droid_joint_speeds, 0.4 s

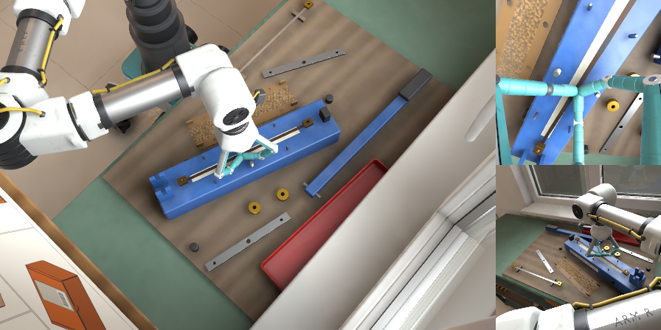R joints 109 66 -98 125 95 -87 90, 524 -280 60, 2 3 -100, 86 -51 0, 0, tips 0 -8 166, 5 3 167, -5 3 167. Torso joints 239. Base. Camera 818 -594 1136, -24 27 -93, 82 57 -5

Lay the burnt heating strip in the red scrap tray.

[0.03, -0.05, 0.01, -0.03, 0.05, -0.08, 0.00, 1.00, 0.000, 0.000, 0.000, -0.002, -0.002, -0.001, 0.000, 0.000, 0.000, 0.000, 0.000, 0.000, 0.000]
